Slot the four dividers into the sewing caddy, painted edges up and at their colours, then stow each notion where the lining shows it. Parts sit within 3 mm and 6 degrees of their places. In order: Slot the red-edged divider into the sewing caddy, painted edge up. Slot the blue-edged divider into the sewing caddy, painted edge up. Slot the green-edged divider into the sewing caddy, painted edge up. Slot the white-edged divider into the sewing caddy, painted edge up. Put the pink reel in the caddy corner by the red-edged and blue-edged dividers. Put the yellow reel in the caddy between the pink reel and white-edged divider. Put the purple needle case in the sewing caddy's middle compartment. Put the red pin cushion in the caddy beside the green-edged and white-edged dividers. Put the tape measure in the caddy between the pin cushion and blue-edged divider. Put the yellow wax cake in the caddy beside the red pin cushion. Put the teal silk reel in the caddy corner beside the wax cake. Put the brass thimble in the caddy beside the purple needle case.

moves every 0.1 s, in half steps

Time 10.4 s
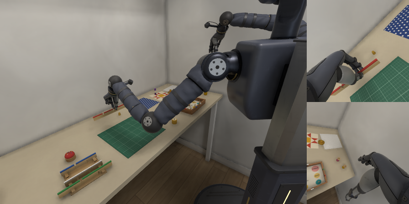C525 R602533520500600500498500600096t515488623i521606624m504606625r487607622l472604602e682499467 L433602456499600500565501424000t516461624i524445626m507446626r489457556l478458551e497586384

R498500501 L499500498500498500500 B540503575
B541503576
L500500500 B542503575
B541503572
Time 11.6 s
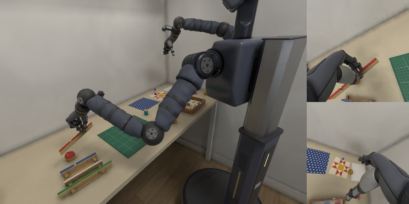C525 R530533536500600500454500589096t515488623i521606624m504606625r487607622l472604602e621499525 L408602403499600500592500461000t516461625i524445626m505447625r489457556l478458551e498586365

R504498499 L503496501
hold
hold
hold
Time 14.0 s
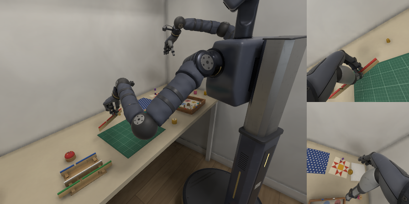C525 R531533536500600500454500589096t515488623i521606624m504606625r487607622l472604602e622499525 L441603444498600500588502453000t516461625i524445626m506447625r489457556l478458551e491572357

L586500587
L589502585502504499500
L591502581502506499500
L594502577502506499500
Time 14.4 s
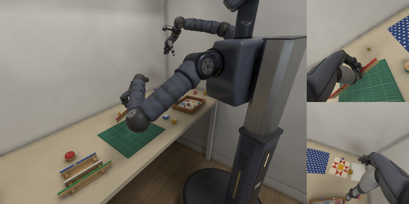C525 R531533536500600500454500589096t515488623i521606624m504606625r487607622l472604602e622499525 L461603463497600501587503451000t516461625i524445626m506447625r489457556l478458551e485573369

L595502576502506499500e485532579
L598502572500506500500t499487495e496542589
L598502570500506500500
L601502568502506499500
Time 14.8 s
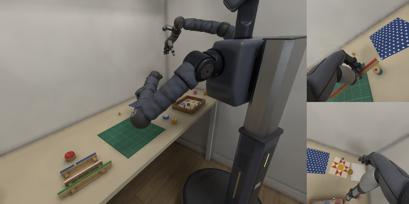C525 R531533536500600500454500589096t515488623i521606624m504606625r487607622l472604602e622499525 L483603479497600502585503447000t515461625i524445626m506447625r489457556l478458551e484582388

L604502564502506499500
L604502561500506500500
L608502559500506500500
L604502554500506500500
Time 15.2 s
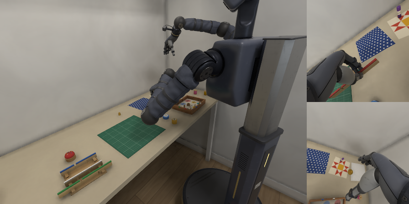C525 R531533536500600500454500589096t515488623i521606624m504606625r487607622l472604602e622499525 L507604492497600502582504443000t515461625i524445626m506447625r489457556l478458551e493593410

L591500544500506500500e509492580
L578500535502504499500e453432578
L567502530502504499500e439402583
L577504531e461396602
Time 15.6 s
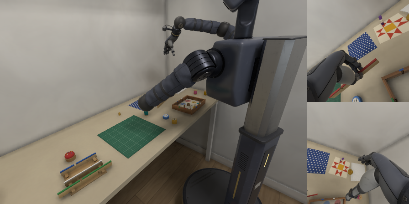C525 R531533536500600500454500589096t515488623i521606624m504606625r487607622l472604602e622499525 L524604500496600503580505441000t515461625i524445626m506447625r489457556l478458551e489583429

L597502535499504498500e495402620
L611500538500504500500e530414626
L618502538500504500500e559432619
L621502536500506500500e577448607
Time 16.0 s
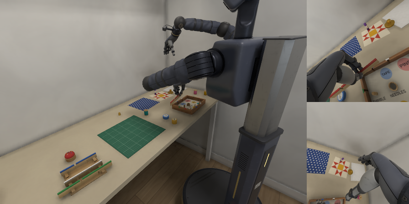C525 R531533536500600500454500589096t515488623i521606624m504606625r487607622l472604602e622499525 L549605508495600504578506438000t515461625i524445626m506447625r489457556l478458551e495564456

L622500533499506498500e592462593
L618504528499504498500e594468577
L611510523500504500500e596484559
L585522516500504500500e577508533
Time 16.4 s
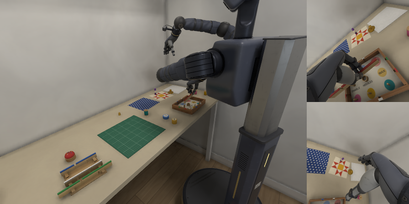C525 R531533536500600500454500589096t515488623i521606624m504606625r487607622l472604602e622499525 L574606514495600504576506436000t515461625i524445626m506447625r489457556l478458551e516557473

L556538509e549520513
L527540504502502499500e526526500
L507530500e507526493
L500516500e500516493
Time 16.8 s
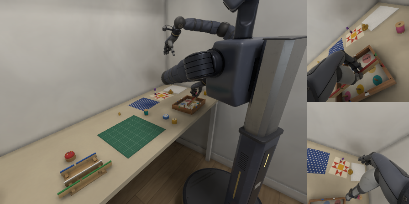C525 R531533536500600500454500589096t515488623i521606624m504606625r487607622l472604602e622499525 L579614514495600504576506435000t515461625i524445626m506447625r489457556l478458551e524562475

hold
L500500500
hold
hold
hold
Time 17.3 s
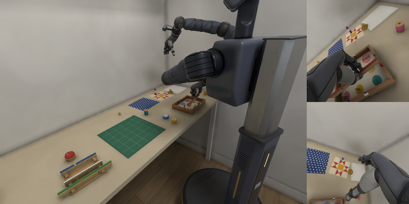C525 R531533536500600500454500589096t515488623i521606624m504606625r487607622l472604602e622499525 L579614514495600504576506435000t515461625i524445626m506447625r489457556l478458551e524563474

L499502498497504499500
L499506498496512501500e491508494
L498510497494516502500
L499510496494514502500e492514491
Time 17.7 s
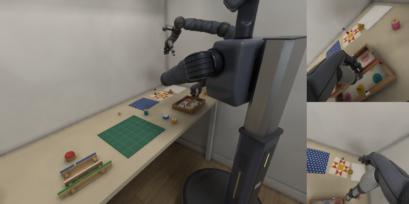C525 R531533536500600500454500589096t515488623i521606624m504606625r487607622l472604602e622499525 L579616514495600501570504428000t515461625i524445626m506447625r489457556l478458551e522564473

L501510497495510503500e498512494
L500512500495504503500
L502508503
L505506504
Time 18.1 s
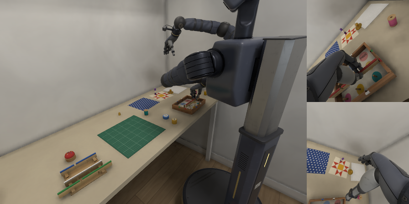C525 R531533536500600500454500589096t515488623i521606624m504606625r487607622l472604602e622499525 L579618514493600498568503426000t515461625i524445626m506447625r489457556l478458551e522566472

L502506503
L501508502502500499500e502516492
L499508498503500498500e498524487
L499510496503500498500e497522488
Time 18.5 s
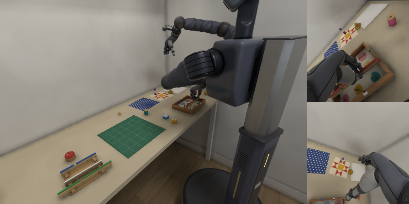C525 R531533536500600500454500589096t515488623i521606624m504606625r487607622l472604602e622499525 L579620514494600500568504426000t515461625i524445626m506447625r489457556l478458551e523569471

L499510498503500498500e496516491
L497510499
L499510498502500499500
L499510498e501514490
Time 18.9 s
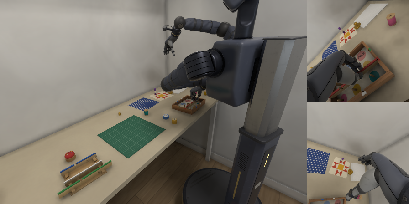C525 R531533536500600500454500589096t515488623i521606624m504606625r487607622l472604602e622499525 L579622514495600501568504426000t515461625i524445626m506447625r489457556l478458551e522571469

L499510498e501516490
L499510498
L500510500
L500508500
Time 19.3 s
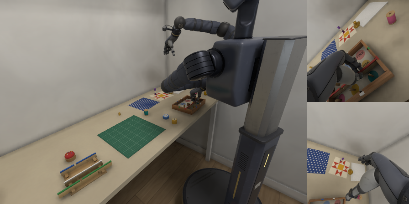C525 R531533536500600500454500589096t515488623i521606624m504606625r487607622l472604602e622499525 L579624514495600501568504426000t515461625i524445626m506447625r489457556l478458551e522574468

L502506499
hold
hold
L500502500t499488496i500504498
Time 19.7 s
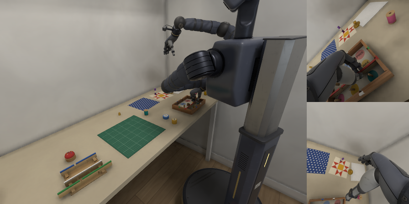C525 R531533536500600500454500589096t515488623i521606624m504606625r487607622l472604602e622499525 L579625514495600501568504426000t515461624i524445626m506447625r489457556l478458551e522574468

L500500500t500495498i500502499m500503498
Lt500501500i500499500m500499500
L500496500t500502500i499498500m500498500
L500486500t500503500i500497500m500497500
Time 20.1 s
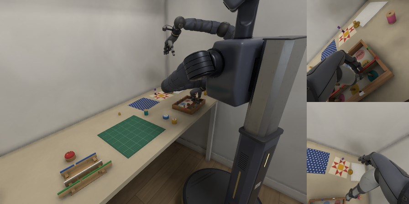C525 R531533536500600500454500589096t515488623i521606624m504606625r487607622l472604602e622499525 L579624514495600501568504426004t515463625i524443625m506445625r489457556l478458551e522574468

L500472500t500503500i500496500m500496500
L489450498t500505500i500495500m500494500r500501502l500501501
L471436495t500503500i500497500r500502506l501502505
L437444488r500502504l500501504e440464492
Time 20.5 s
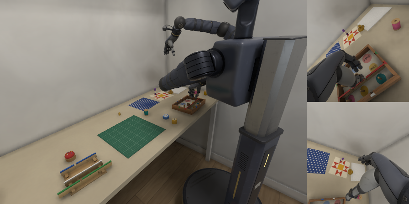C525 R531533536500600500454500589096t515488623i521606624m504606625r487607622l472604602e622499525 L575613513496600501567504426013t515467625i524439625m506439625r490458559l478460554e519571469

L407464482r501503504l500501503e408448479
L383482474r501502504l500500502e391452454
L372494469e386468428
L372500464r500500502e392474411
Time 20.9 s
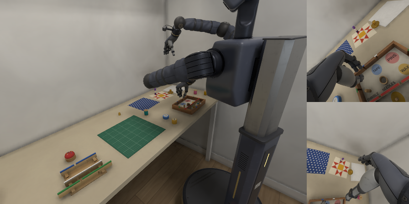C525 R531533536500600500454500589096t515488623i521606624m504606625r487607622l472604602e622499525 L548609508496600502568504426014t515468625i524439625m506439625r491461564l478460556e496561459

L374500461500500500500r499499503l501501503e401472400
L377500458r500500502l500500502e409470390
L379502455r500500502l500500502e423468386
L382500451r500500501l500500501e437476374
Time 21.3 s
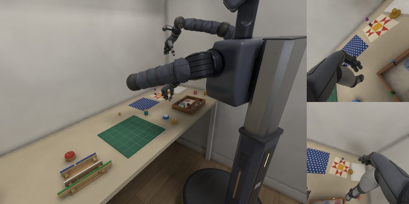C525 R531533536500600500454500589096t515488623i521606624m504606625r487607622l472604602e622499525 L521609498496600502567504426014t515468625i524439625m506439625r490460566l478461559e476555435

L383498450e450474368
L387500445e462466369
L391500440e473462367
L393500439503500501500e487458370
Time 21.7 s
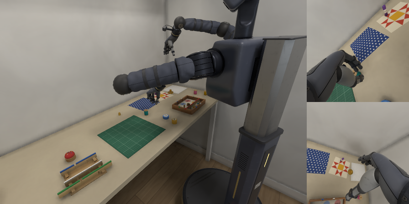C525 R531533536500600500454500589096t515488623i521606624m504606625r487607622l472604602e622499525 L496609486496600502567504426014t515468625i524439625m506439625r490460566l478461559e467548406

L396500436
L400500431
L402500428
L403498425
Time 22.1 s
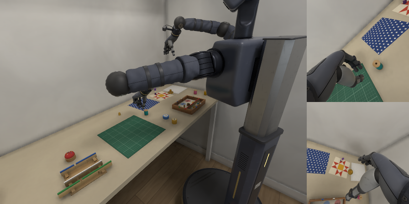C525 R531533536500600500454500589096t515488623i521606624m504606625r487607622l472604602e622499525 L474609471496600503567505426014t515468625i524439625m506439625r490460566l478461559e469539380

L406498423
L411500419
L414500415
L416500412
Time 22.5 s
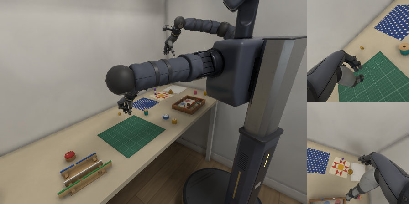C525 R531533536500600500454500589096t515488623i521606624m504606625r487607622l472604602e622499525 L454610452496600503567505426014t515468625i524439625m506439625r490460566l478461559e476530361

L419498409e538472444
L423498407e538476449
L425500403
L430502400
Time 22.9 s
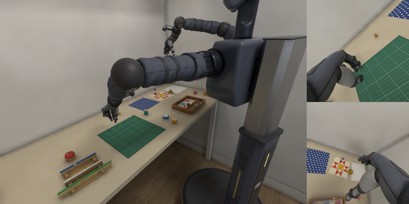C525 R531533536500600500454500589096t515488623i521606624m504606625r487607622l472604602e622499525 L436609431496600503568505426014t515468625i524439625m506439625r490460566l478461559e484524350

L434500402500502500500e521466481
L439498406e520478482
L446498411500500500500e522502476
L450500409e527526468
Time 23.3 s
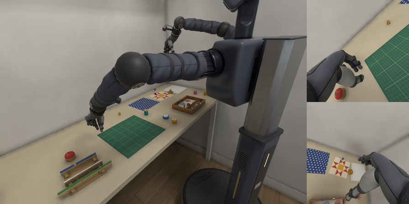C525 R531533536500600500454500589096t515488623i521606624m504606625r487607622l472604602e622499525 L423609411496600503567505426014t515468625i524439625m506439625r490460566l478461559e489520345

L447498396500500500500e531546463
L444498386e529556467
L447502379e522554476
L450504380501502502500e512550490
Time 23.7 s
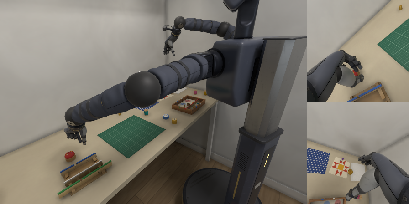C525 R531533535500600500454500589096t515488623i521606624m504606625r487607622l472604602e622499525 L411609385496600504567505426014t515468625i524439625m506439625r490460566l478461559e495531339

L457506387
L465514403
L477532432
L488542463
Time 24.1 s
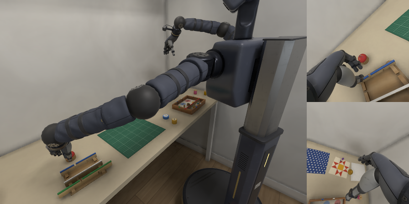C525 R531533536500600500454500589096t515488623i521606624m504606625r487607622l472604602e622499525 L404615367496600505567506426014t515468625i524439625m506439625r490460566l478461559e494540340

L493534486
L498522497
hold
hold
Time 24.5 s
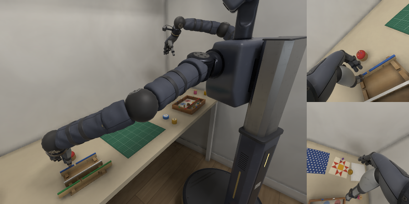C525 R531533536500600500454500589096t515488623i521606624m504606625r487607622l472604602e622499525 L403619366496600504567506426014t515468625i524439625m506439625r490460566l478461559e493544341

hold
hold
L500506500
L500514500
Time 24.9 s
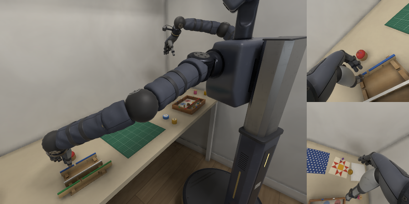C525 R531533536500600500454500589096t515488623i521606624m504606625r487607622l472604602e622499525 L403620366496600504567506426014t515468625i524439625m506439625r490460566l478461559e493544342

L498524501502498499500
L499532503e498528511
L500526500e503530508
L500518500e502522506
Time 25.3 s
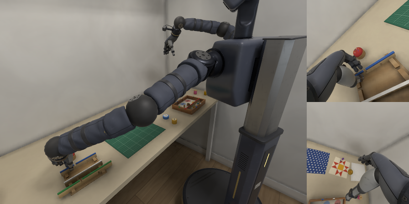C525 R531533536500600500454500589096t515488623i521606624m504606625r487607622l472604602e622499525 L403625366496600505568506427014t515468625i524439625m506439625r490460566l478461559e492549343

Le504510502
hold
hold
hold
Lt500495500i500504500m500504500
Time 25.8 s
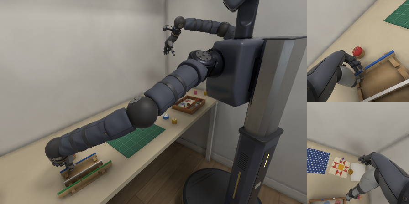C525 R531533536500600500454500589096t515488623i521606624m504606625r487607622l472604602e622499525 L403626366496600505568506427014t515467625i524439625m506439625r490460566l478461559e492550344

Lt500494500i500505500m500505500
Li500505500m500505500
Lt500495500i500505500m500505500
Lt500495500i500505500m500505500
